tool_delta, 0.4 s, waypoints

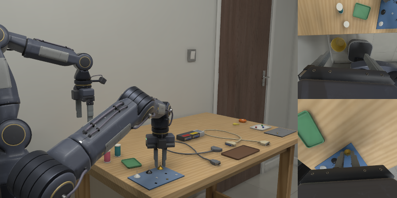R 46 463 1141, 0 100 0, 99 0 17, 20. L -259 274 1158, 0 100 0, 55 0 -84, 110. Camera 1291, 0 17 99, 100 0 0

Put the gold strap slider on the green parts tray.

R500500502500500500487 L500500499
